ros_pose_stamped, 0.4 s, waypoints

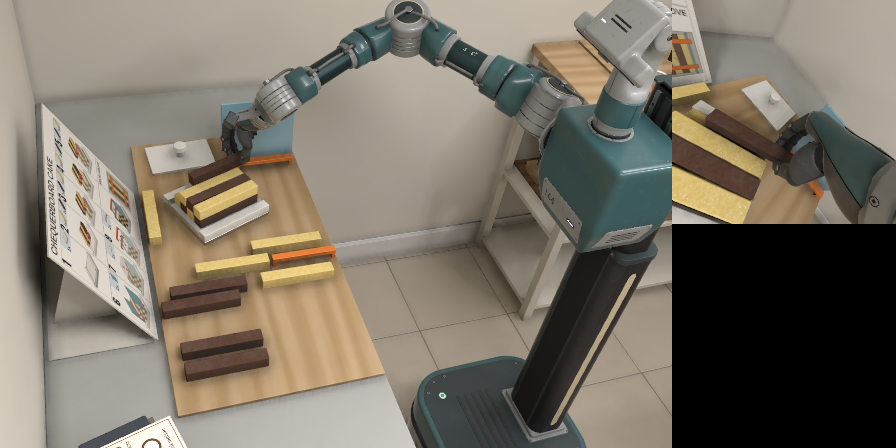R 625 -438 97, 5 4 -100, 39 -92 -2, 17, tips 15 30 124, 24 62 125, 6 62 124, -10 42 56, -22 42 51. Base. Camera 907 832 1128, -29 -67 -68, -95 31 10
pose: {position: {x: 0.6253, y: -0.4384, z: 0.0975}, orientation: {x: -0.979, y: -0.199, z: -0.030, w: 0.014}}
gripper: {position: 0.0168}
thumb: {thumb_x: 0.0146, thumb_y: 0.0303, thumb_z: 0.1241}
index: {index_x: 0.0237, index_y: 0.0621, index_z: 0.1251}
middle: {middle_x: 0.0061, middle_y: 0.0621, middle_z: 0.1244}
ring: {ring_x: -0.0104, ring_y: 0.0420, ring_z: 0.0564}
little: {little_x: -0.0218, little_y: 0.0416, little_z: 0.0513}
base: {forward: 0.0000, left: 0.0000, turn_left: 0.000}

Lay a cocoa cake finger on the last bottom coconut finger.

pose: {position: {x: 0.6248, y: -0.4361, z: 0.0808}, orientation: {x: -0.979, y: -0.199, z: -0.034, w: 0.014}}
gripper: {position: 0.0020}
thumb: {thumb_x: 0.0149, thumb_y: 0.0386, thumb_z: 0.1220}
index: {index_x: 0.0232, index_y: 0.0586, index_z: 0.1241}
middle: {middle_x: 0.0058, middle_y: 0.0586, middle_z: 0.1233}
ring: {ring_x: -0.0106, ring_y: 0.0422, ring_z: 0.0561}
little: {little_x: -0.0214, little_y: 0.0416, little_z: 0.0512}
base: {forward: -0.0001, left: 0.0001, turn_left: 0.000}
